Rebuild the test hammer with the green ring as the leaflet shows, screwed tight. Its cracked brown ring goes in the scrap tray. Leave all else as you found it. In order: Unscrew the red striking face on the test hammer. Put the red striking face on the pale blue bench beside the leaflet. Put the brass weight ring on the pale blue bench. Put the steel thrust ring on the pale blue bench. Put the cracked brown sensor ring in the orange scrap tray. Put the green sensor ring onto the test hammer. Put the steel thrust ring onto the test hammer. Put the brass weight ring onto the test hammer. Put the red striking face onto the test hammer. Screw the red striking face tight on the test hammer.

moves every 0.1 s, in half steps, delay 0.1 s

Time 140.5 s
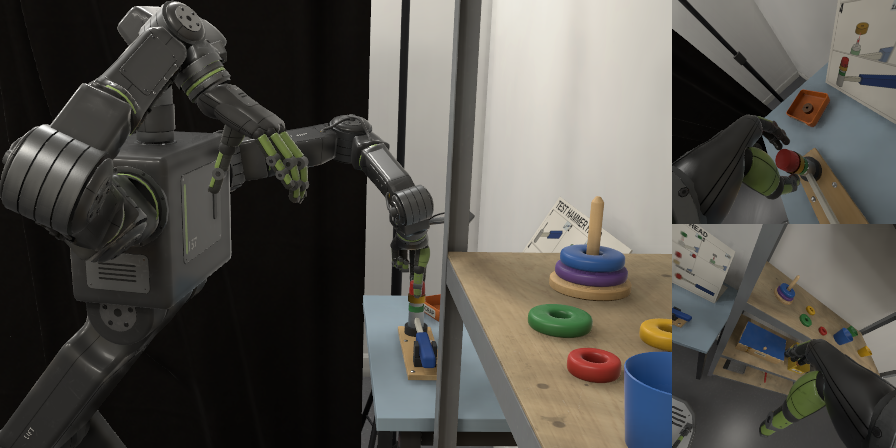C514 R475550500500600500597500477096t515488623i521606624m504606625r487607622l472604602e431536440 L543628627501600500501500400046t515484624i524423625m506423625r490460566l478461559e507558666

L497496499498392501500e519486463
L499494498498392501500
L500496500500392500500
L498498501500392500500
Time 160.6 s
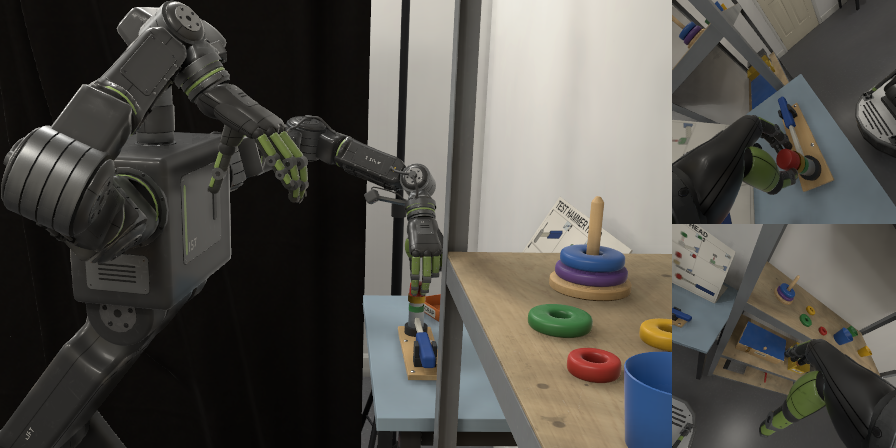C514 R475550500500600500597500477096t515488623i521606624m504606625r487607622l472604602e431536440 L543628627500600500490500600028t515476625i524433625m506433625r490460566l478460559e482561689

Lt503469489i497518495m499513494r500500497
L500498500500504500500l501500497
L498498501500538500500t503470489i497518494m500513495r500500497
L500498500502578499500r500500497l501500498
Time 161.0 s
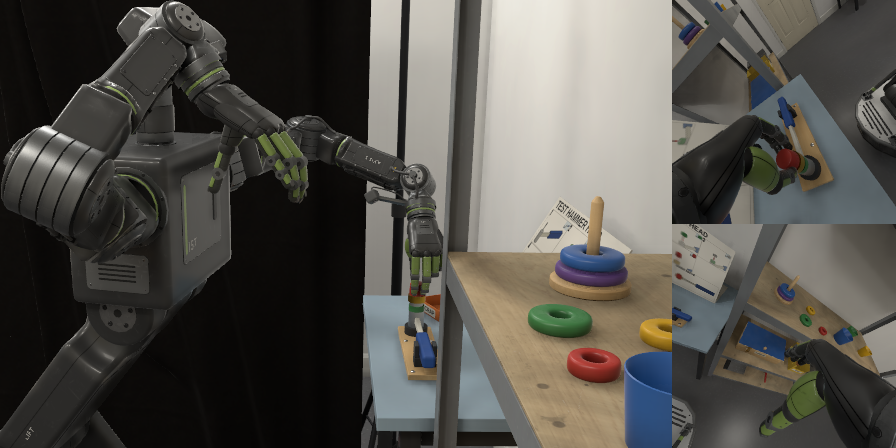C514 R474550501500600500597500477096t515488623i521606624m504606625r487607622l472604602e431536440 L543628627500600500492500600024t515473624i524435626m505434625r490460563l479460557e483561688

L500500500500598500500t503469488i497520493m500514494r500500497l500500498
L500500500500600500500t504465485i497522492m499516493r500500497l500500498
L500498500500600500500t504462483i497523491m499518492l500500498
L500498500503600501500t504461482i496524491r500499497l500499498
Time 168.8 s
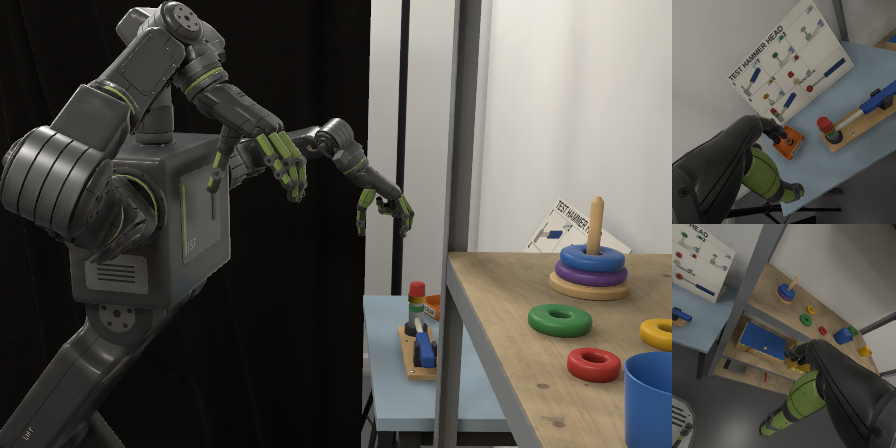C514 R474550501500600500597500477096t515488623i521606624m504606625r487607622l472604602e431537440 L525604648501600501400501505072t515496624i524410625m507410625r490459566l478460559e446575699

hold
hold
hold
hold
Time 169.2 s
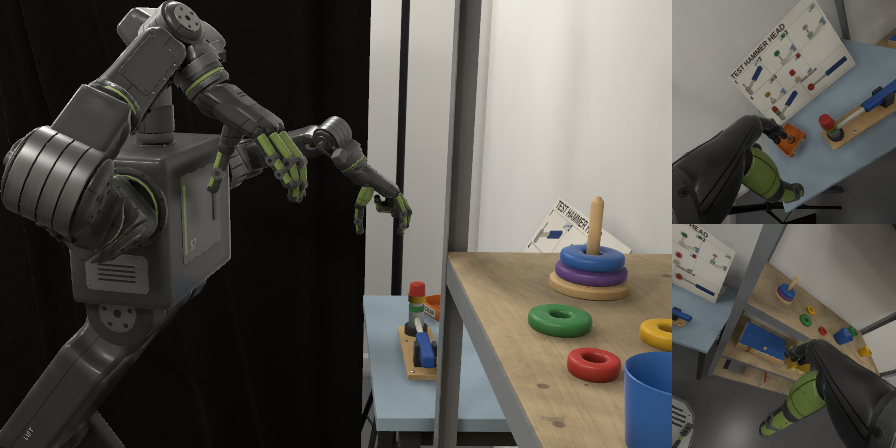C514 R474550501500600500597500477096t515488623i521606624m504606625r487607622l472604602e431536440 L525603649500600501400500504072t515496624i524410625m507410625r490459566l478460559e445576699

hold
hold
hold
hold
L501498497
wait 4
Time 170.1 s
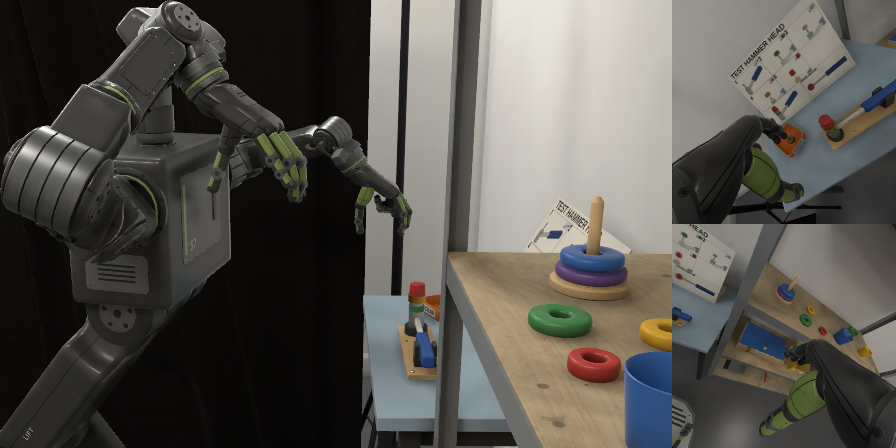C514 R474550501500600500597500477096t515488623i521606624m504606625r487607622l472604602e431536440 L525603649500600501400500504072t515496624i524410625m507410625r490459566l478460559e445576699

hold
hold
hold
hold
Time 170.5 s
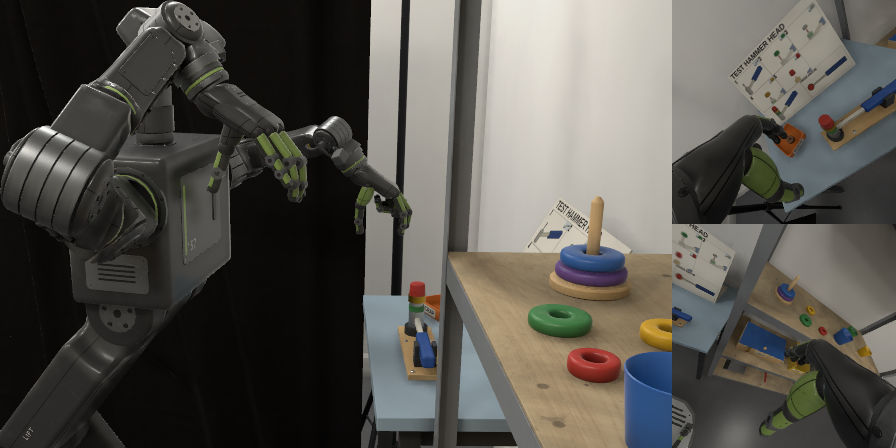C514 R474550501500600500597500477096t515488623i521606624m504606625r487607622l472604602e431536440 L525603649500600501400500504072t515496624i524410625m507410625r490459566l478460559e445576699

hold
hold
hold
hold
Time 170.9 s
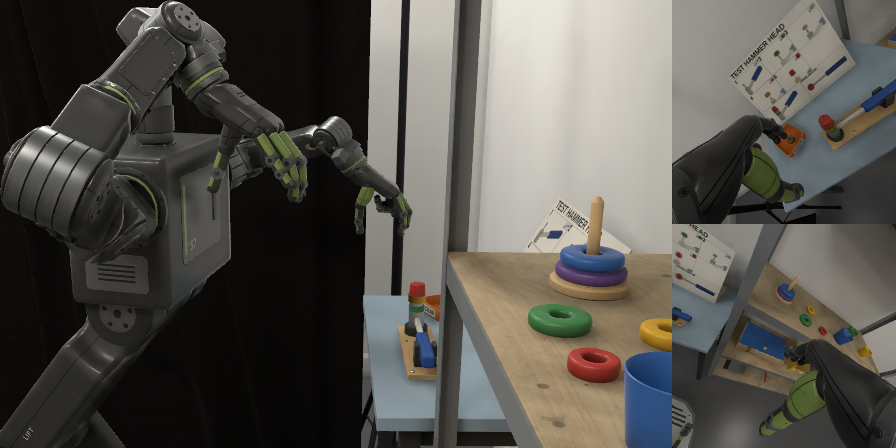C514 R474550501500600500597500477096t515488623i521606624m504606625r487607622l472604602e431536440 L525603649500600501400500504072t515496624i524410625m507410625r490459566l478460559e445576699

done
